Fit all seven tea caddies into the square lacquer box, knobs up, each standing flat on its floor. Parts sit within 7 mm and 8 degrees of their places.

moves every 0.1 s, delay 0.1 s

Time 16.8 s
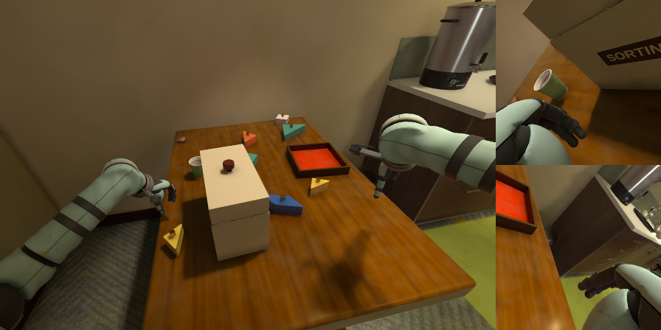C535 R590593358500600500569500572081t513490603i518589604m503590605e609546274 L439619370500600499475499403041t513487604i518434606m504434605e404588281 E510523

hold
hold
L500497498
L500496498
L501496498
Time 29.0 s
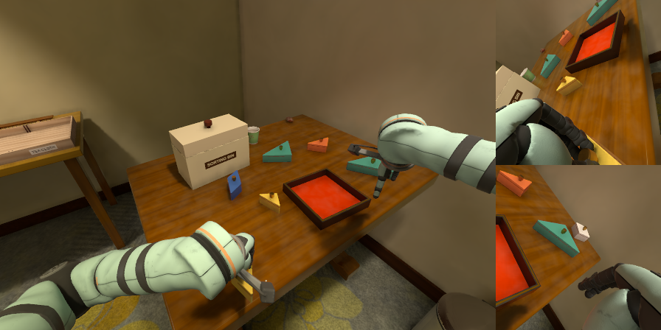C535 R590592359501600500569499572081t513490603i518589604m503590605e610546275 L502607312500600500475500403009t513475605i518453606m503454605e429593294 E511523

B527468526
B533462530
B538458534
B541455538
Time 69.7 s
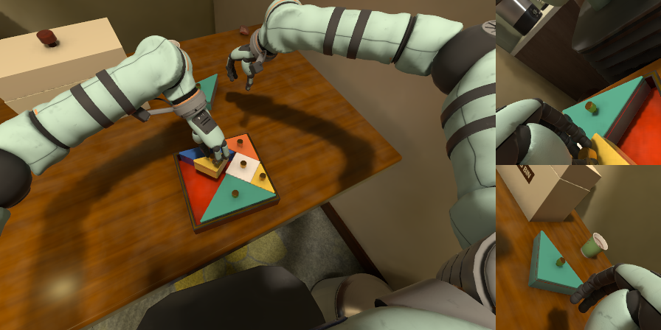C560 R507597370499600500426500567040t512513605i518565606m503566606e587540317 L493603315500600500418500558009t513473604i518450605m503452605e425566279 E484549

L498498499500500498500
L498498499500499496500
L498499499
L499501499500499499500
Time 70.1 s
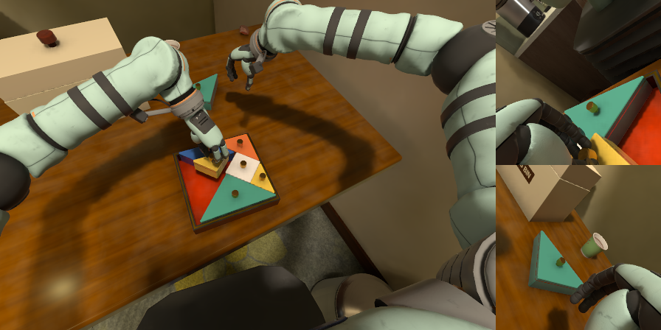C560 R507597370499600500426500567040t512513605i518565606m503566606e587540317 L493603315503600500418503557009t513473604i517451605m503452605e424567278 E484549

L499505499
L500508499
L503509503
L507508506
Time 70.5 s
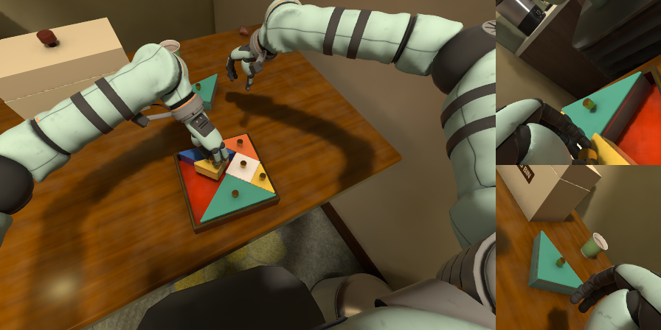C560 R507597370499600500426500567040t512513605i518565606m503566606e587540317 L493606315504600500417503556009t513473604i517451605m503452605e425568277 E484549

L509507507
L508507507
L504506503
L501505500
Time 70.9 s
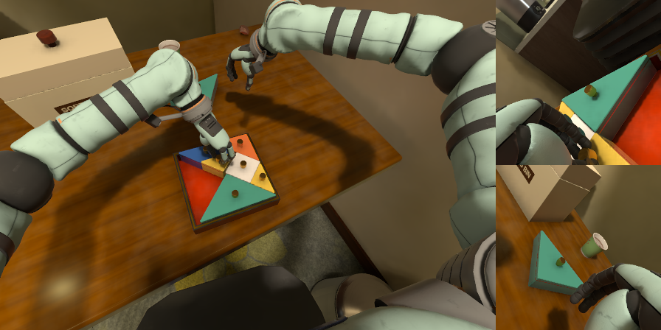C560 R507597370499600500426500567040t512513605i518565606m503566606e587540317 L496611319503600499418503556009t513473604i517451605m503452605e430570279 E484549

hold
hold
hold
Lt500497499i500502499m500502499
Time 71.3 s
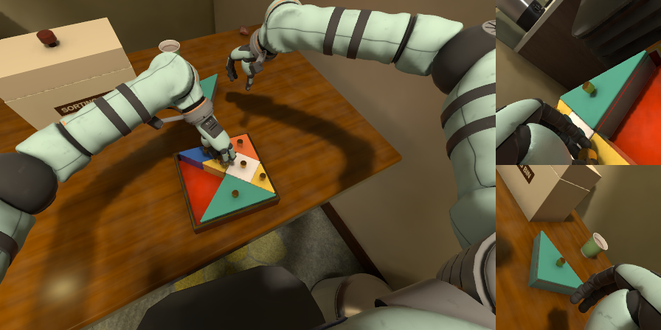C560 R507597370499600500426500567040t512513605i518565606m503566606e587540317 L496612319504600500417503556009t513473604i517451605m503452605e431571279 E484549

R498499499500501500500 Lt499500500i500501500m500501500
R492501502500502500500 L500497498t500501500i500499500m500499500
R484503506500504500500 L500495498t500501500i500498500m500498500
R474506511500507499500 L499492499t500502500i500497500m500497500
R465509515500509499500 L497488499500500501500t500503500i500497500m500497500
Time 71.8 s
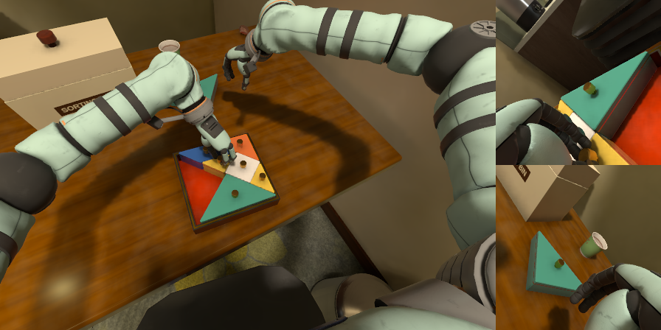C560 R503598372499600500428500570040t512513605i518565606m503566606e583541318 L496611319503600500417503556012t513475604i518449605m503451606e431570279 E484549

R459512517501510500500 L490483499500497501500t500508500i500491500m500489500
R457512518501511500500 L482478500500494501500t500513500i500486500m500485500
R459512517501510500500 L470476500500490501500t500517500i500482500m500481500
R465511514501509500500 L460477501500486500500i500486500m500485500
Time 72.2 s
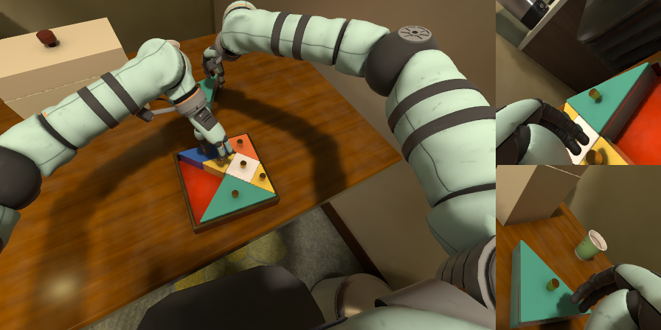C560 R487603379500600499439501580040t512513605i518565606m503566606e562546320 L492605319502600500415502553027t513481604i518441605m503442606e426567279 E484549

R475509509501507500500 L454482501500483500500
R484505506502504500500 L451487501500482501500
R493501502 L450492502499482501500
R499499499501501500500 L452497503499483501500i500499500
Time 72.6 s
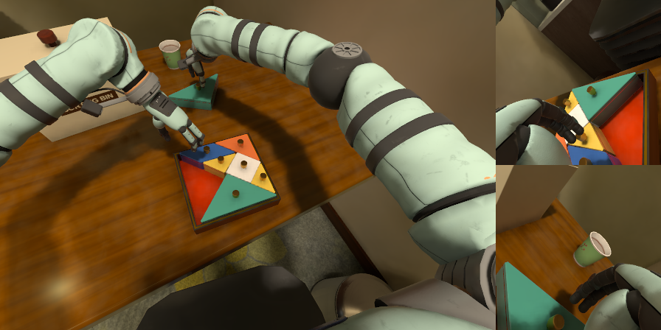C560 R476608385500600499448501585040t512513605i518565606m503566606e544551317 L473597320501600501405501530054t513494604i518428605m503427606e409563271 E484549

L457499502500484501500
L462499501500486501500
R501498498 L472498501500490501500
L483499501500494500500
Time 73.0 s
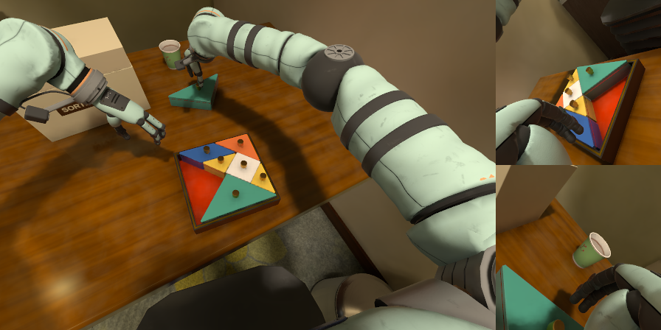C560 R475608385500600500448500586040t512513605i518565606m503566606e542551317 L453597321500600501400500506055t513495604i518427605m503427606e397562261 E484549

L492499500500497500500
hold
hold
hold
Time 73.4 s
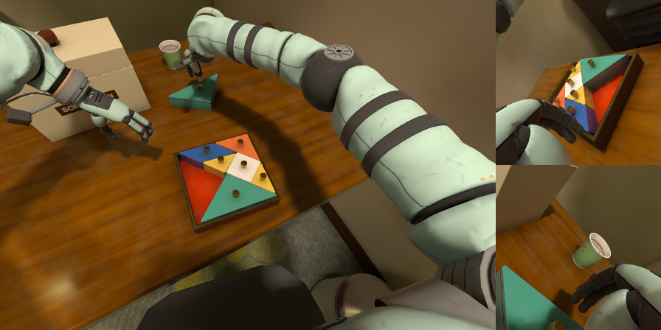C560 R475608385500600500448500586040t512513605i518565606m503566606e542551317 L448597321501600500400501500055t513495604i518427605m503427606e395562258 E484549

hold
hold
R503498497 L502498499
L503498499
hold
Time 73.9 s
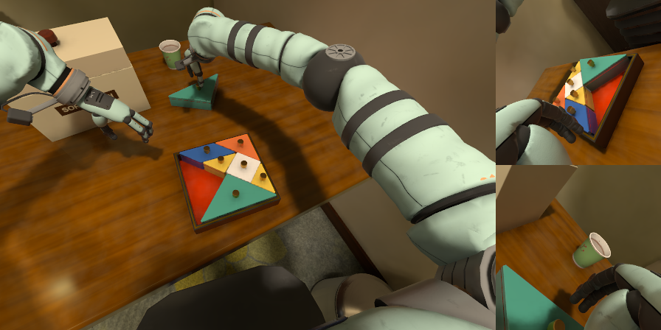C560 R475608385500600500448500586040t512513605i518565606m503566606e543551317 L449597321500600500400500500055t513495604i518427605m503427606e395562258 E484549

hold
hold
R502505498t500506500i500496500m500496500
R502512498t500508500i500494500m500494500
R501512498i500494500
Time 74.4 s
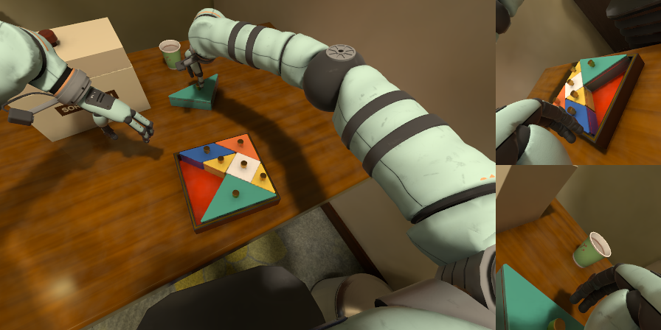C560 R475609385500600500448500586039t512514605i518565606m503565606e543552317 L449597321500600500400500500055t513495604i518427605m503427606e395562259 E484549

R501508498t500507500i500493500m500494500
R501504498t500506500i500493500m500494500
Rt500506500i500493500m500494500
Rt500506499i500493499m500494499
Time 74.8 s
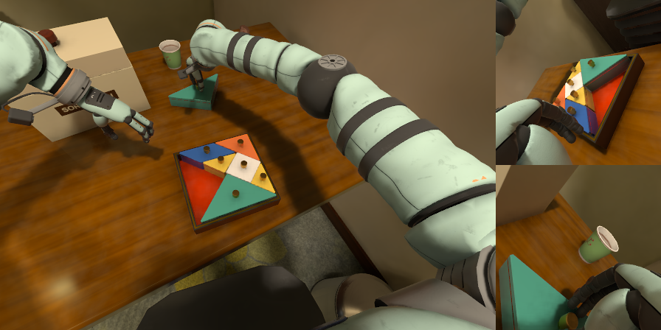C560 R475614385500600500448500586022t512523605i518557606m503558606e541554316 L449597321500600500400500500055t513495604i518427605m503427606e395562259 E484549

Rt500506499i500493499m500494499
Rt500506500i500494500m500494500
Rt501500500i499500500
Rm500495500
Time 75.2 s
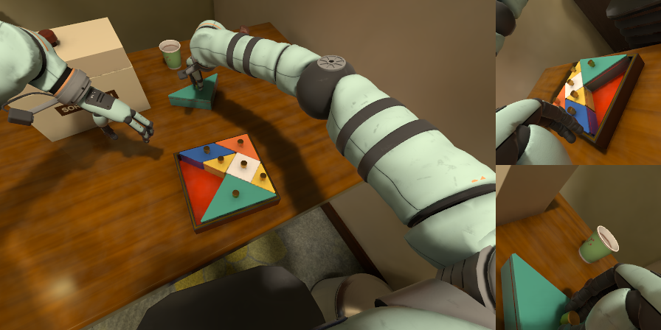C560 R475614385500600500448500586011t512527605i518551606m503551605e541554316 L449597321500600500400500500055t513495604i518427605m503427606e395562259 E484549

Rt500504499i499496499m500499500
Rt500509498i500493498m500499499
hold
hold
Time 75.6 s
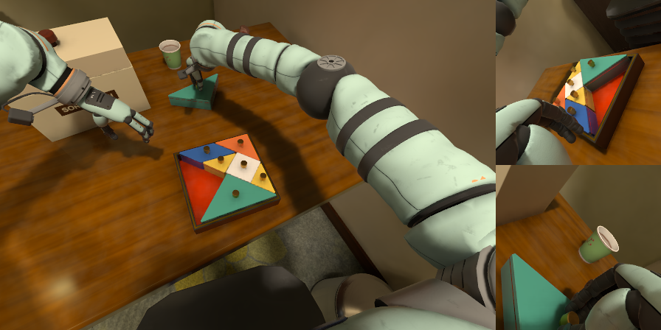C560 R475614385500600500448500586010t512527605i518550606m503549606e541554316 L449597321500600500400500500055t513495604i518427605m503427606e395562259 E484549

R503495491500497501500
R503492483500493501500e519492506
R504488475500489500500t501508498m500498499e526488507
R505483467500486500500t501509497i499494498 L501498499
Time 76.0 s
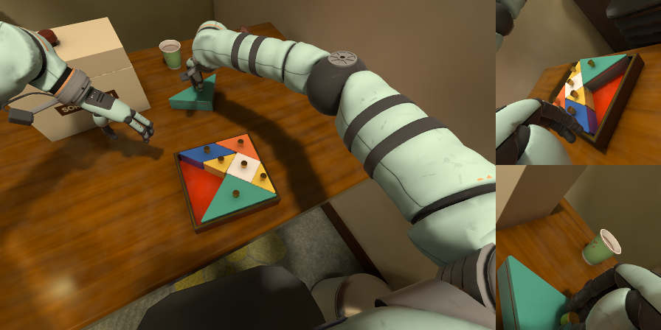C560 R475613382500600500444500583009t512528605i518550606m503549605e546553318 L449597321500600500400500500055t513495604i518427605m503427606e395562258 E484549

R505480461500484500500i499493498
R504477459500483500500
R505476458499482500500
R505476459499481500500
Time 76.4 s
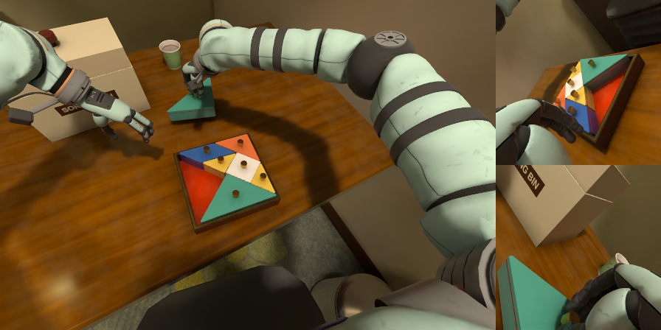C560 R477606367500600501427499568009t512528605i518550606m503549605e561546320 L449597321500600500400500500055t513495604i518427605m503427606e395562259 E484549

R504476459499481500500
R504477459499482500500
R504479459500482500500e513489499
R504482459500482500500e512490498
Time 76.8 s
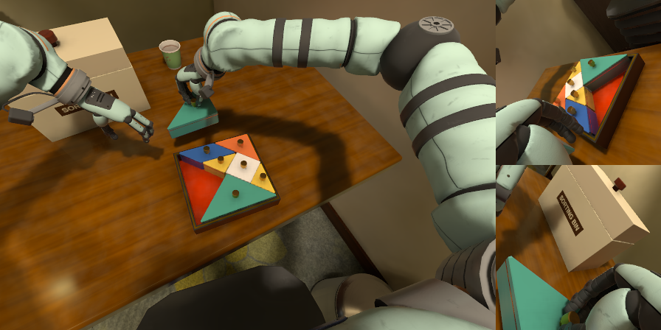C560 R479597349500600501411499546009t512528605i518550606m503549605e571541320 L449597322500600500400500500055t513495604i518427605m503427606e395562259 E484549

R504487459499482499500
R504490458499482499500
R504494458500481500500
R504496459500481500500
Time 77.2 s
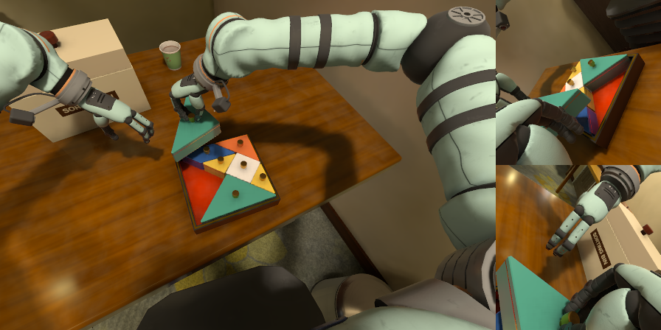C560 R481592332500600501402500520009t512528605i518550606m503549605e576538320 L449597322500600500400500500055t513495604i518427605m503427606e395562259 E484549

R504498459499482500500
R504499459499482500500
R503504463500483500500
R502510468500486500500
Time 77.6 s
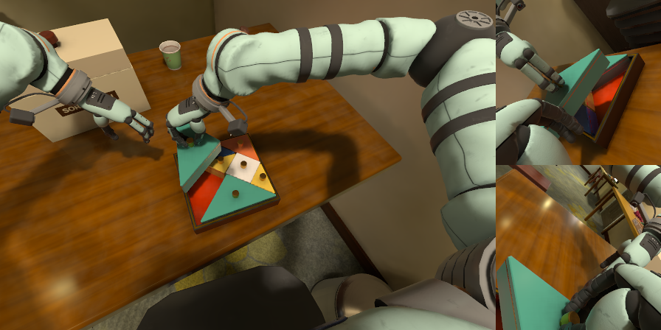C560 R482592315500600501400500493009t512528605i518550606m503549605e578539319 L449597322500600500400500500055t513495604i518427605m503427606e395562259 E484549

R502516476499490500500
R502520484499493500500
R501518492
R501513497
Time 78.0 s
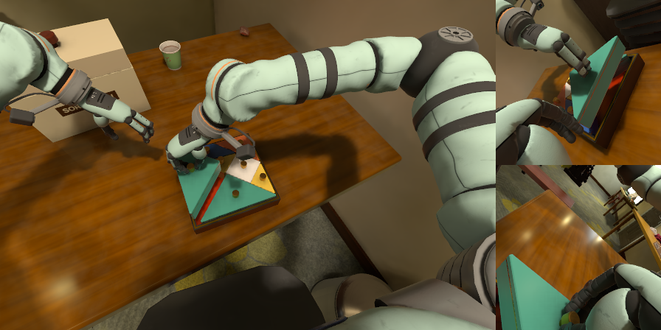C560 R483599304500600501403500477009t512528605i518550606m503549605e577545320 L449597322500600500400500500055t513495604i518427605m503427606e395562259 E484549

R501506498
hold
R500498499
Rt502509498m501497499
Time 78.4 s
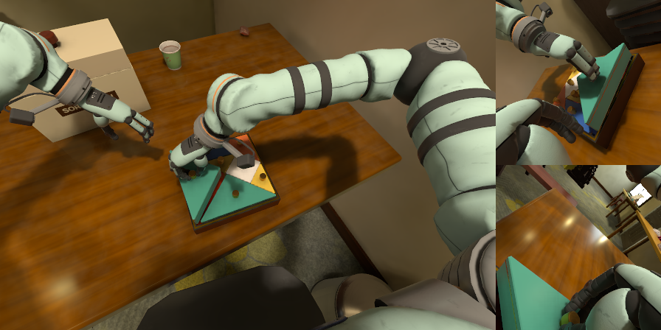C560 R483603304500600501403500476009t512528605i518550606m503549605e577548319 L449597322500600500400500500055t513495604i518427605m503427606e395562259 E484549

R501498500
R506498502499503502500
R510498504498506503500
R508500503499505502500
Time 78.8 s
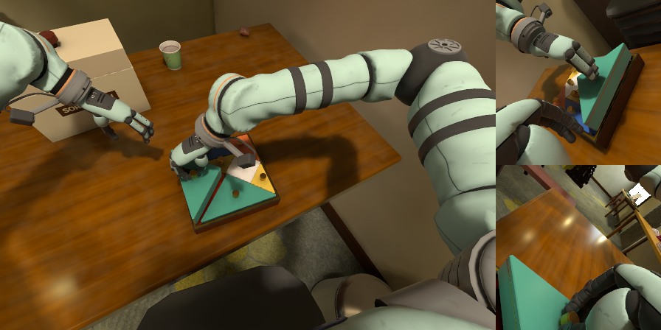C560 R484603304499600500403499478009t512528605i518550606m504549605e579548319 L449597322500600500400500500055t513495604i518427605m503427606e396562259 E484549

R504502502
R502505500
R501508499
R498512499
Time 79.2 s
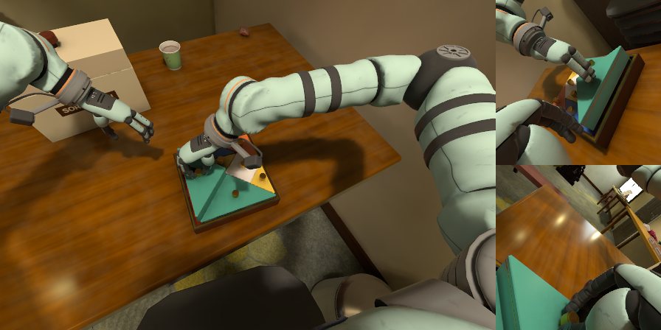C560 R486605306497600499402497482009t512528605i518550606m504549605e582550318 L449597322500600500400500500055t513495604i518427605m503427606e395562259 E484549

R496514499
R497511498
R499507499
hold
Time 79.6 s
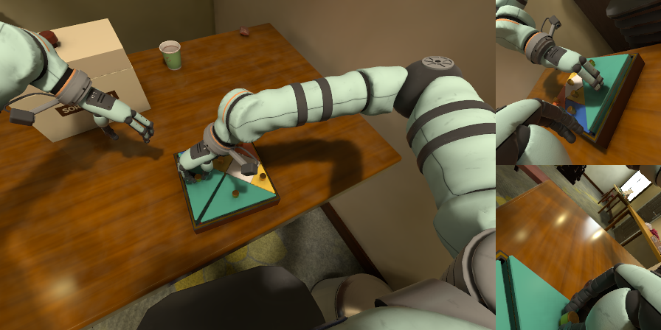C560 R485611306497600499402497482009t512528605i518550606m504549605e580554318 L449597322500600500400500500055t513495604i518427605m503427606e395562259 E484549

hold
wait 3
R500499499
R500499500
hold
